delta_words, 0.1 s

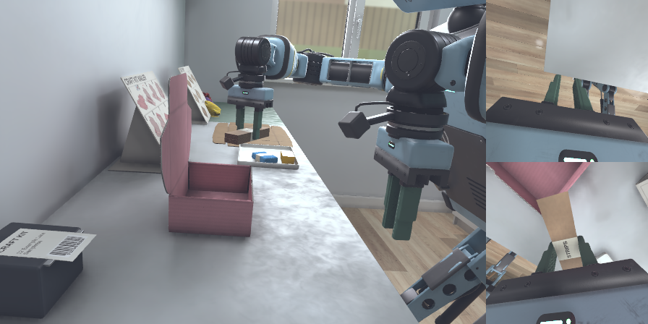R 26 197 994, 1 100 1, -84 0 54, 39. L 216 202 464, 0 100 0, -1 0 100, 24. Base. Camera 343, 2 27 96, 100 -6 0

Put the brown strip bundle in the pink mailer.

R left 14 down 11 near 59 ccw 11 close 9 L right 0 B500500500
